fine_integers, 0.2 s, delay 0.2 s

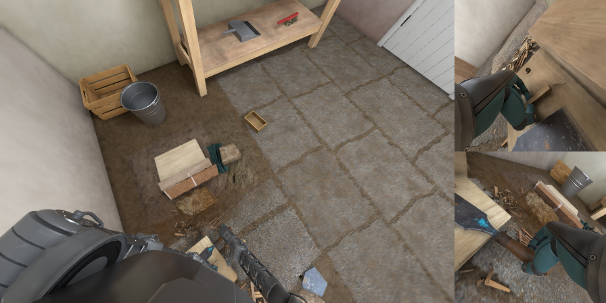R 80 -20 70, -3 -6 -100, 33 94 -7, 24, tips 15 23 125, 21 63 126, 4 63 125, -13 63 121. L -111 -24 61, 15 -8 -99, 39 92 -2, 3, tips 18 -33 106, 19 -57 107, 7 -45 63, -10 -43 55. Base. Camera 211 24 1155, 33 15 -93, 42 -91 0
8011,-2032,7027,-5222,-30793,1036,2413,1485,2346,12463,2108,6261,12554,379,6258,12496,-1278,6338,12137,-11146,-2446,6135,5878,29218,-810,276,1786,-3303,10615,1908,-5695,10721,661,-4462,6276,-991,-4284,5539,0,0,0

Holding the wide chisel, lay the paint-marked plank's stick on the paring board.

7960,-2148,7074,-5225,-30795,1040,954,1597,3726,12170,2088,5471,12332,402,5958,12394,-1250,6188,12132,-11119,-2402,5917,5893,29201,-742,1957,1710,-2148,10730,1710,-7097,10766,662,-4244,7075,-991,-4134,6039,3,0,0
